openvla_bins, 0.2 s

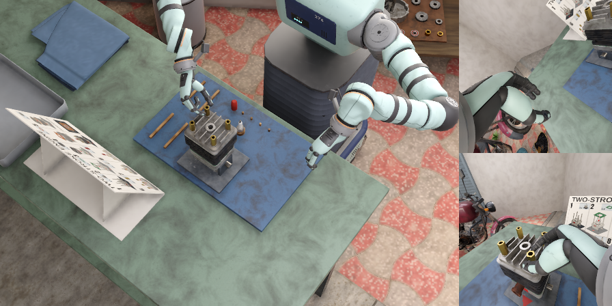R -66 -127 1761, 67 65 35, -52 75 -40, 14, tips 13 21 105, 13 57 105, 5 37 62. L 231 12 1627, 2 49 87, 74 -59 31, 34, tips 13 -16 104, 17 -63 105, 4 -63 105. Base. Camera 1719, -2 -48 -87

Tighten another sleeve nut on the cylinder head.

128 128 128 128 128 128 22 128 131 128 128 124 128 128 128 128 128 128 128 128 128 128 108 128 128 128 128 128 128 128 128 128 128 128 128
